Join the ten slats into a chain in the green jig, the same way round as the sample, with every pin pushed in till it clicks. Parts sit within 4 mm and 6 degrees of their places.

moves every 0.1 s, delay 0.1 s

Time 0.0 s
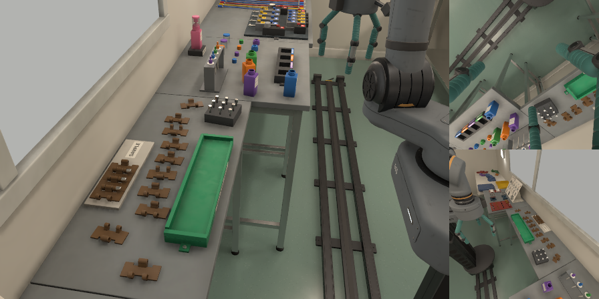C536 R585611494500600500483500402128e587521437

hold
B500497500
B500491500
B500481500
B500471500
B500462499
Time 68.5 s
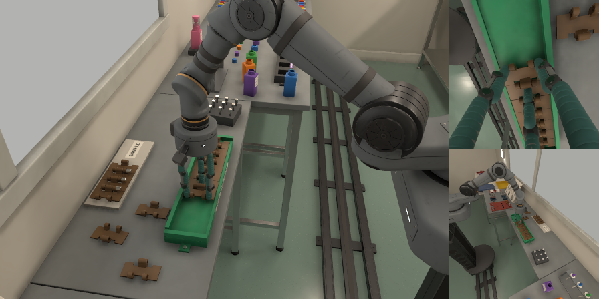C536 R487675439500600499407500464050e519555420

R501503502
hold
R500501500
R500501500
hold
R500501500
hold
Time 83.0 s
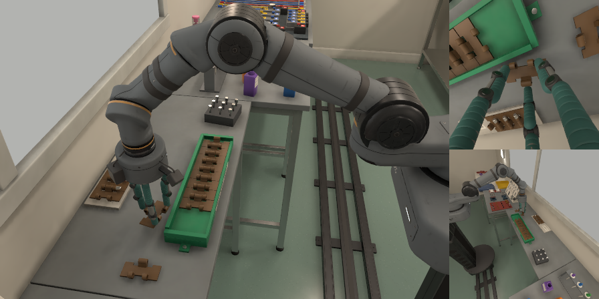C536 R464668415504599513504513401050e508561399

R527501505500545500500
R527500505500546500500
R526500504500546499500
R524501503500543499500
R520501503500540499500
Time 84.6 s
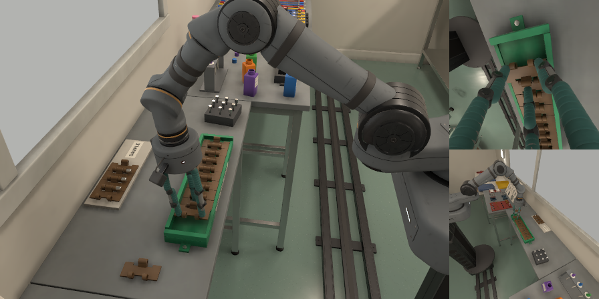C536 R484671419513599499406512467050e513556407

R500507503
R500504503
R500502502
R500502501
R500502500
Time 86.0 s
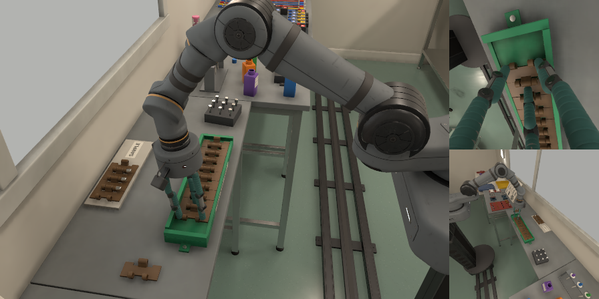C536 R484675421513599500406512467051e512559408

hold
hold
R500496500
R500489500
R499484499500498500500
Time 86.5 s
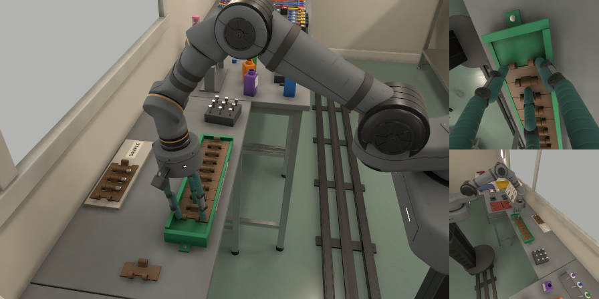C536 R484675421513599500406512467056e513558408

R498485497500494499500
R495491493499486499500
R491497487499474499500
R486501481498464500500
R482502474497458500500
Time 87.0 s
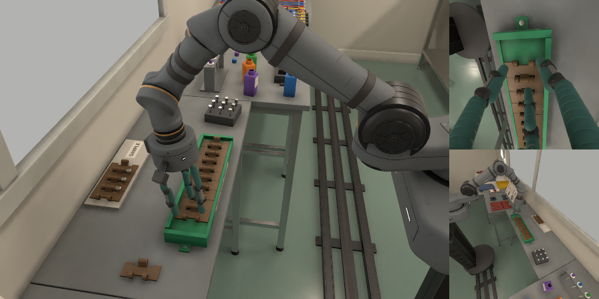C536 R481669418513599502416512447057e513555405

R481502471497456500500
R479502471497455500500
R479502471496455501500
R479502470495455501500
R479502470495455502500
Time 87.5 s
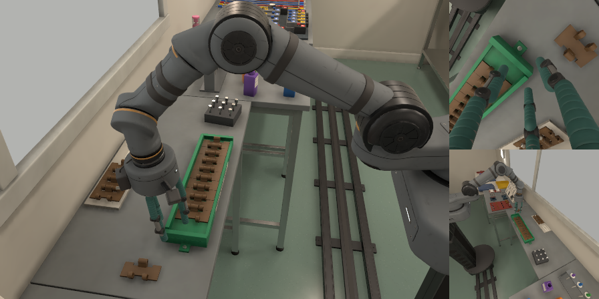C536 R471670403510599506483508402057e509559394

R479502470495455502500
R480501472495456503500
R483502475495458503500
R486501481496466503500
R491501488497476502500
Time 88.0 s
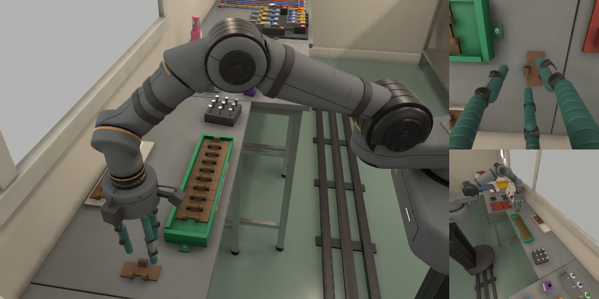C536 R461670388503600504556501417057e507563387

R495501494498487502500
R498500498499495501500
hold
hold
hold
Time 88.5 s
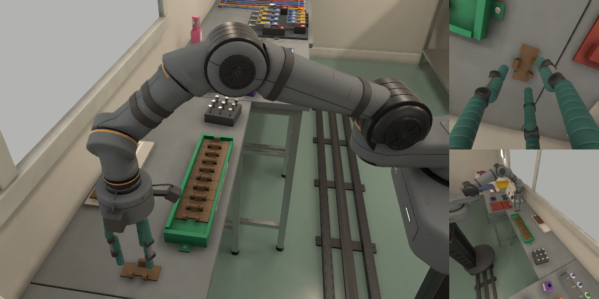C536 R458671384499600501579501439057e507564386

R500505499
R500511498499501499500
R499518498
R499521500500501500500
R500518501
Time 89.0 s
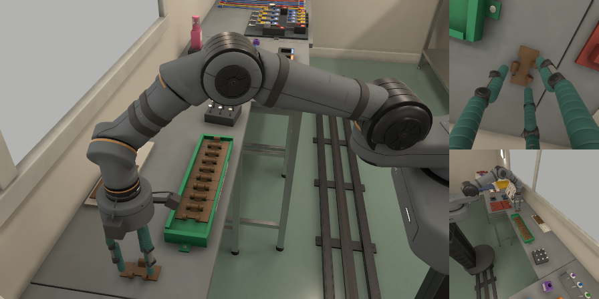C536 R457676383501600500578499438057e505568386

R500512500
R500506500
R499502500
hold
hold
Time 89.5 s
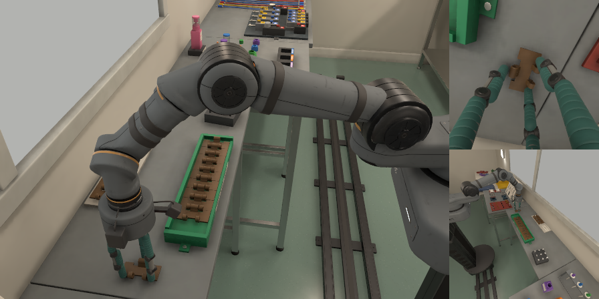C536 R457681383500600500578500437057e504572386

R501500500500500500488
hold
hold
hold
hold
hold
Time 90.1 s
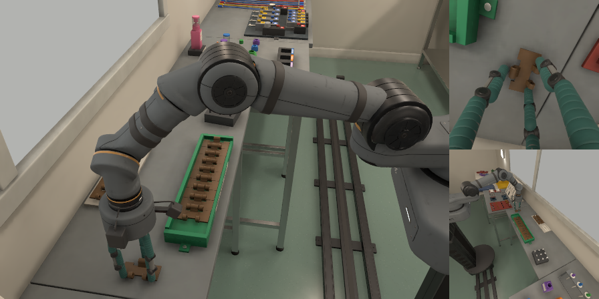C536 R457681383500600500578500437056e504571386

hold
hold
R500500500500500500493
R500500500500500500504
hold
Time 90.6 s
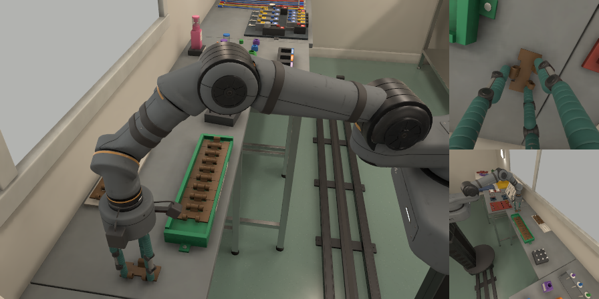C536 R457681383500600500578500437050e504571386

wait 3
R500491500
R500482500
R501473502
R504471505500501500500
R513480514500502499500
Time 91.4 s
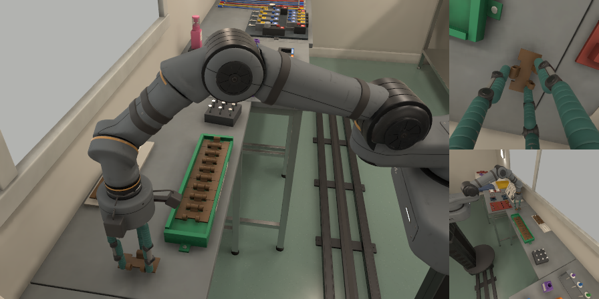C536 R458672384500600500578500437050e506566387

R523493524500502499500
R530500534
R535501540
R537501541
R536502538
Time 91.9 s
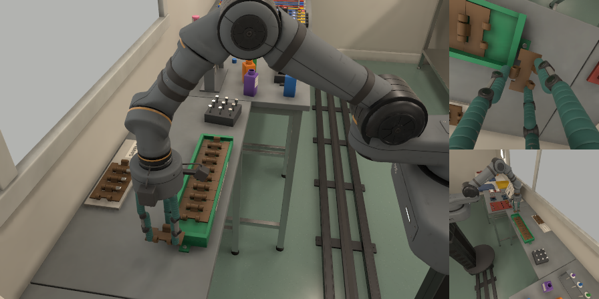C536 R472669400499600500576500436050e512553397

R527502528
R517501518
R508500509
hold
hold
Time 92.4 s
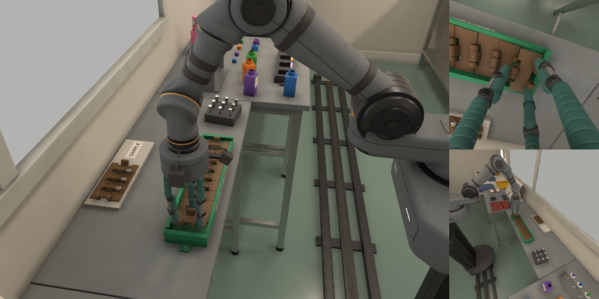C536 R483670411500600500576500436050e517548407

hold
R500503500
R500505500499499500500
R499506500
R499507500
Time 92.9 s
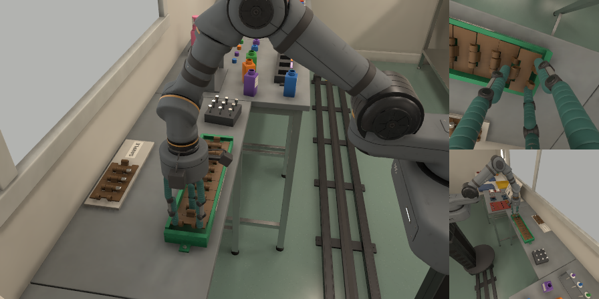C536 R483671411500600499577499436050e516549407

R499508500
R499508500
R500507500
R500506500
R500504500
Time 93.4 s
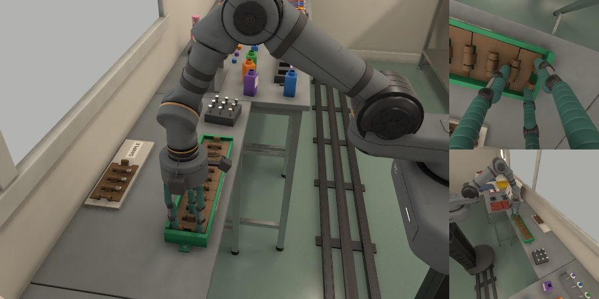C536 R482675411500600499577499436050e514552407

hold
R500501500
R500502500
hold
hold
R500502500500500499510
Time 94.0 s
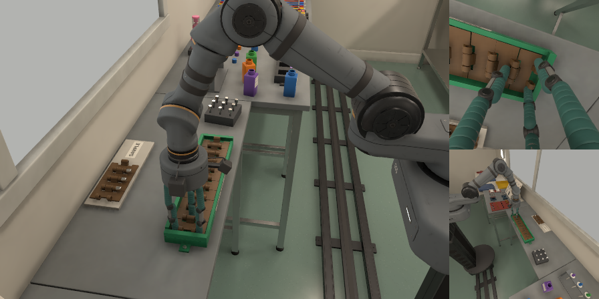C536 R482676411500600499577500436050e514553407

R500502500500500499505
hold
hold
R500498500
R500492500
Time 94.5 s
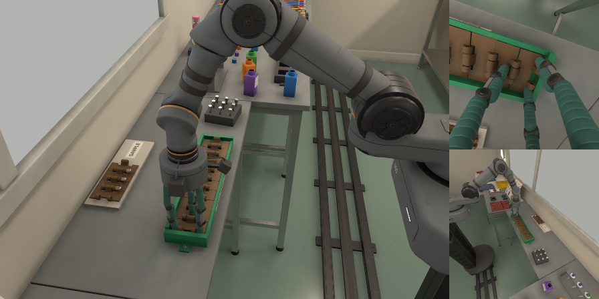C536 R482676411501600500577499436055e514553407

R501482500500499500465
R504470500500496500500
R507468499500492500500
R510474499500488500500
R511483499500486500500
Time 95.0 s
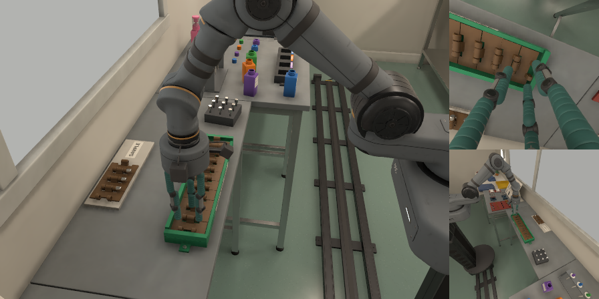C536 R484665411500600500581500441036e520545406

R510491499500487500500
R506496499500491500500
hold
R500500500
hold
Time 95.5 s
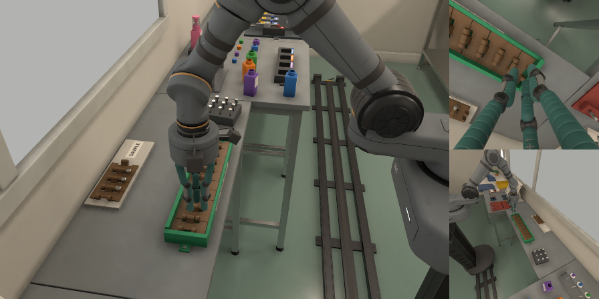C536 R488660411500600500590500457020e525540406

hold
B500498500
B500492500
R500500500 B500484500
B500475500
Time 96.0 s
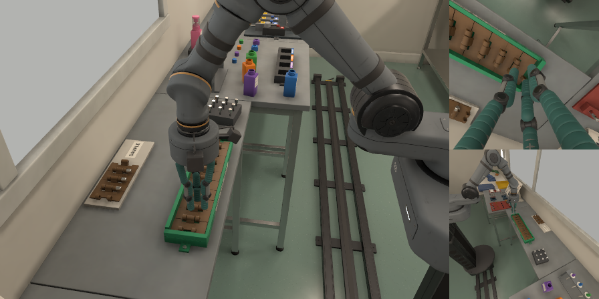C536 R488660412500600500590500457020e525540408

B501467500
B501460500
B500454500
B501448500
B501442500
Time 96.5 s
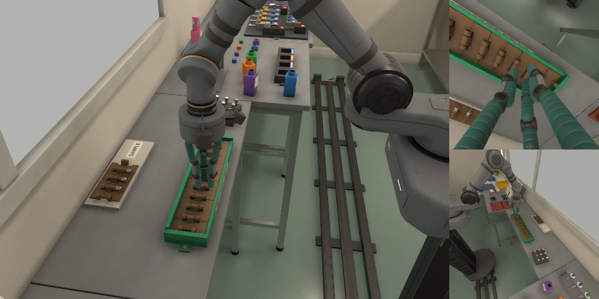C536 R492660433500600500590500457020e528540426

B501437500
B502434500
B501433500
B501431500
B501430500
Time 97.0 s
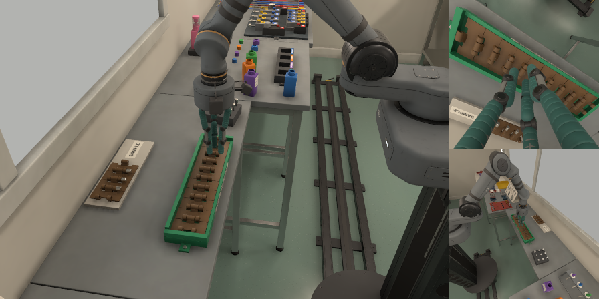C536 R498660468500600500590500457020e534540460

B501431500
B502433500
B501435500
B501438501
B501443501
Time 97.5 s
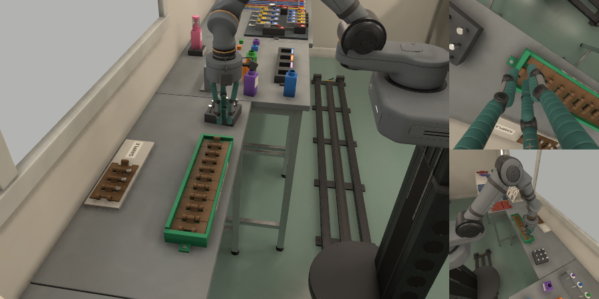C536 R504660505500600500590500457020e540540497

B501448500
B501454500
B500461500
B500469500
B501477500
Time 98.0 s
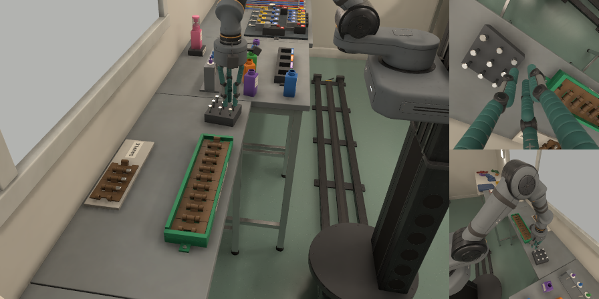C536 R508660531500600500590500457020e544540524

B501484500
B500492500
hold
hold
hold
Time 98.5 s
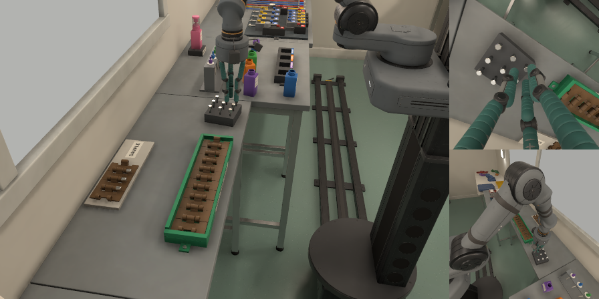C536 R509660536500600500590500457020e546540532

hold
hold
hold
hold
R498505497
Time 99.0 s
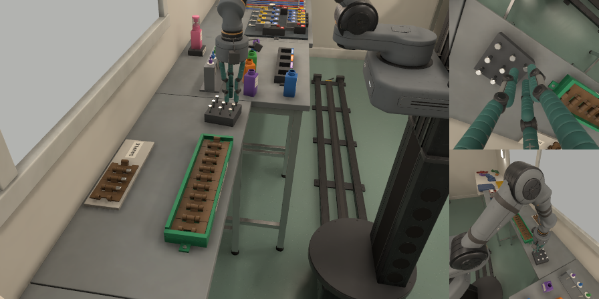C536 R509660536500600500590500457020e545540531

R497510495
R498516496
R499520498
R500518500
R500513500
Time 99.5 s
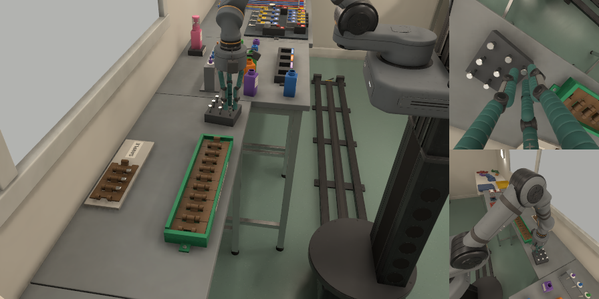C536 R508666534500600500590500457020e541544531

R500506500
hold
R500500500
R501500500500500500480
hold
R500500500
